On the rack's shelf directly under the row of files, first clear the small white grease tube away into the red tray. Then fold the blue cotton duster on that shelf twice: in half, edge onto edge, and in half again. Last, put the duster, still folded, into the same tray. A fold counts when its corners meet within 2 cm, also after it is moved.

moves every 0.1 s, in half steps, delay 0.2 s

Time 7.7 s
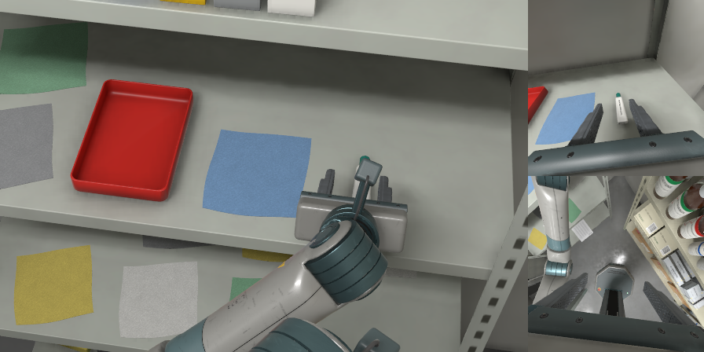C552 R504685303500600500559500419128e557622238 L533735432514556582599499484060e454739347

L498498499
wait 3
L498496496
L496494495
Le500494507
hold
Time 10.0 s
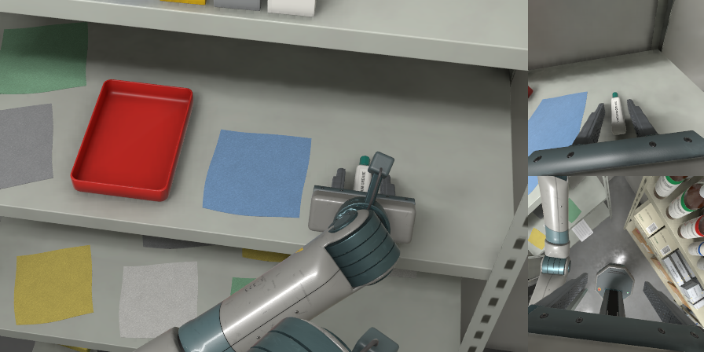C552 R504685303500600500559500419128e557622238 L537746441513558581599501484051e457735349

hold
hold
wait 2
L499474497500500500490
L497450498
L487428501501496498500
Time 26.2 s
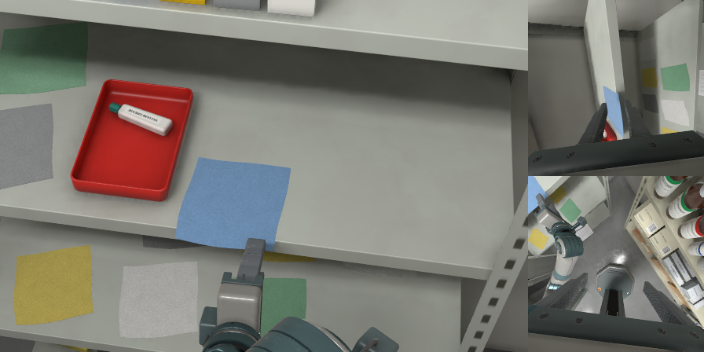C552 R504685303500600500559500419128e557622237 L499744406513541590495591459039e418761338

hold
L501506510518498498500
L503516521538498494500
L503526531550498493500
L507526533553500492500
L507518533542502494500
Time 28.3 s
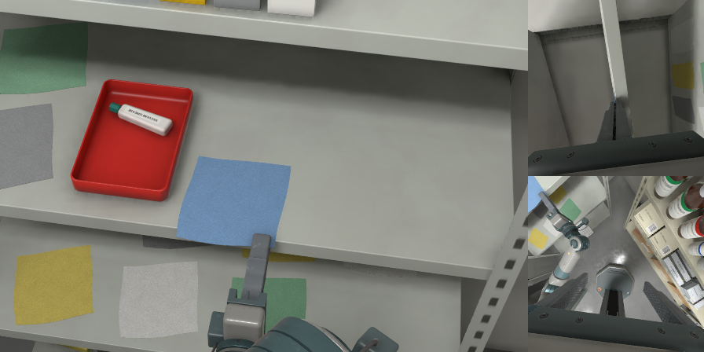C552 R504685303500600500559500419128e557622238 L501749418514507599499600493001e409761340

L495486497499498466500
L492478497497498443500
L489472498496498423500
L488466497496496408500
L486464496495496399500
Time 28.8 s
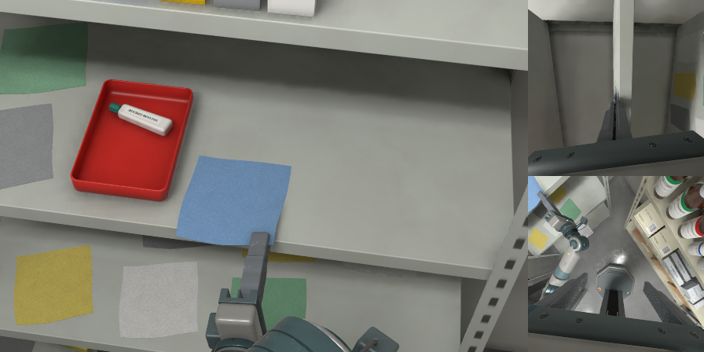C552 R504685303500600500559500419128e557622238 L500748418515506599518598492001e408762339

L483466496492496392500
L478470497489496390500e508520455
L475472498487498389500e505518456
L472474498486498390500e505516456
L472476498484500389500e508518452
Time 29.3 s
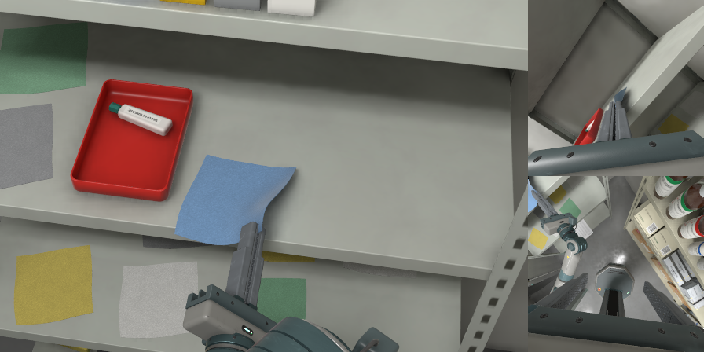C552 R504685303500600500559500419128e557622238 L497742417514501599577563488001e409766330

L471478500484500389500e510518449
L468484501484500389500e509518446
L466488501484500389500e509516443
L464494500484500389500e508516441
L464496500484500389500e509514439
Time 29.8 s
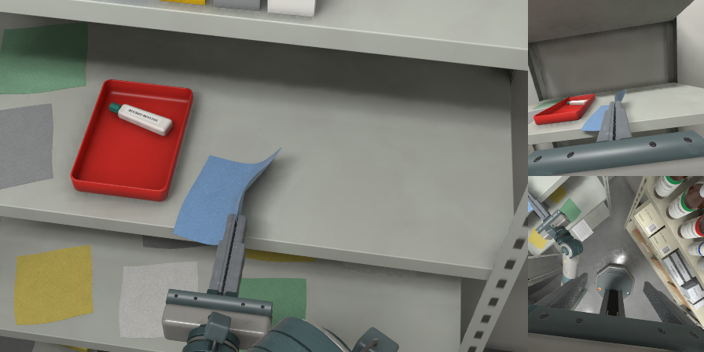C552 R504685303500600500559500419128e557622238 L492738418514501599599492486001e410770320

L461500501484498389500e510512437
L458504501484498389500e511512436
L456514502484498389500e509512432
L453524502485500392500
L456530502487500400500
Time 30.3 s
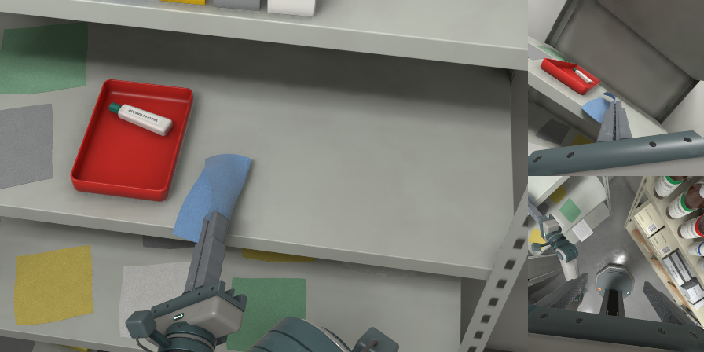C552 R504685303500600500559500419128e557622238 L485738419514501599566425491001e411773308

L458534501489500411500
L468534501491500430500
L477530499493500450500
L487518498497500483500
L494506498502498516500e488500511
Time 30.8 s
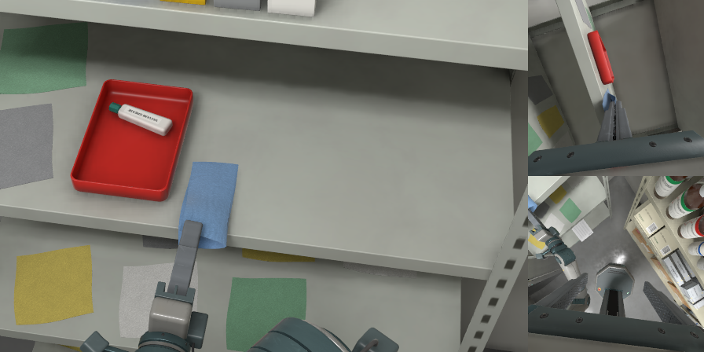C552 R504685303500600500559500419128e557622238 L477745419515500599510401498001e413774295

L501498498507500548500
L507494497511500570500
L508492498512500587500
L509488497514500598500
L509486497516500604500e462494568
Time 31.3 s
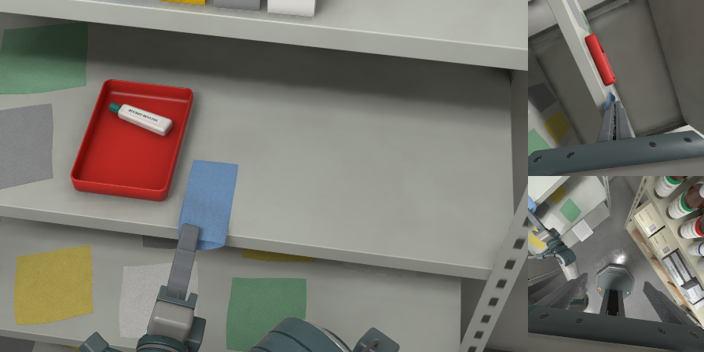C552 R504685303500600500559500419128e557622238 L477746419514500599529404496001e410774296

L511486495516500606500e462490573
L511488495515500608500e466488573
L509488497514500605500e471486569
L509490497513500597500e476486561
L509490497512500584500e481486554
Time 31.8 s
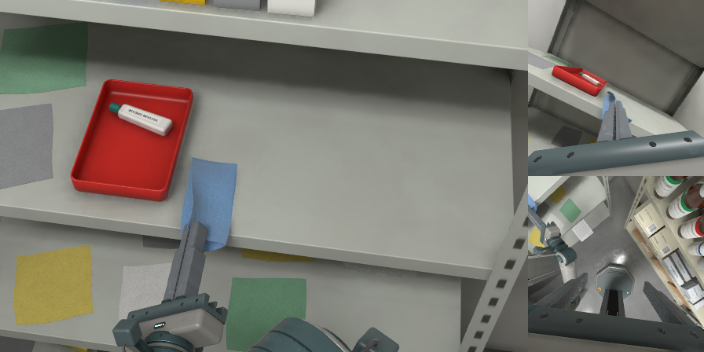C552 R504685303500600500559500419128e557622238 L479744419514500599584447488001e402773308

L507492497511500567500
L504492498507500550518
hold
L502494497502500516500
L501494496
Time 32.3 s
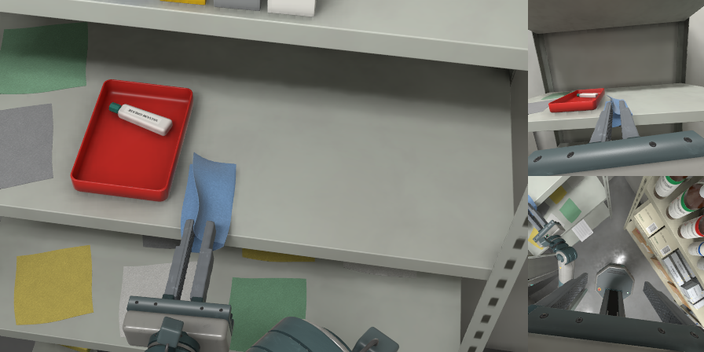C552 R504685303500600500559500419128e557622238 L480743419514500599599495486019e398771318

L499494497501500503520
hold
L499494497500500500520
hold
L499494497
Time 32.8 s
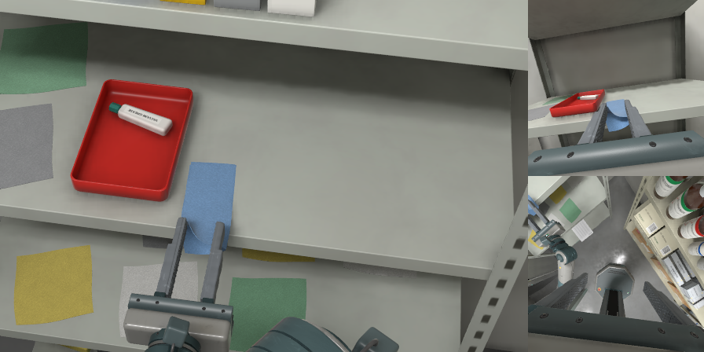C552 R504685303500600500559500419128e557622238 L480742419514501599599500486054e398770319

hold
hold
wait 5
L497494476
L493492457501500498500
L491490441503496492500
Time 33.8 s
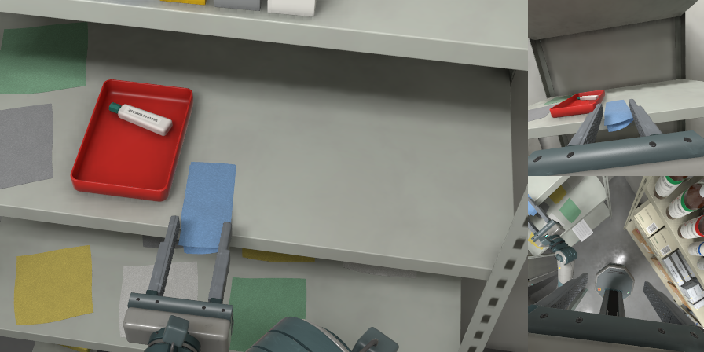C552 R504685303500600500559500419128e557622238 L480742419514501599599500486059e398770319

L490490443505488484500
L493490460509474465500e565514442
L498494477512460446500e606508445
L504496491514450428500
L503498495517444420500
